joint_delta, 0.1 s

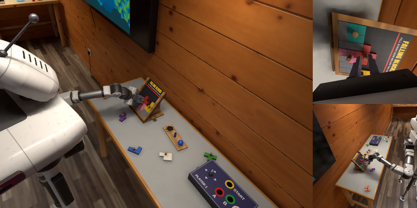R joints -82 80 86 121 119 52 36, 793 113 119, 75 -19 -63, 66 24 71, 20. Torso joints 570. Base. Camera 38 -605 1006, 59 46 -66, 66 -74 8

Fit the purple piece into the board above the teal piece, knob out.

R465554483529409533565512 B500500500
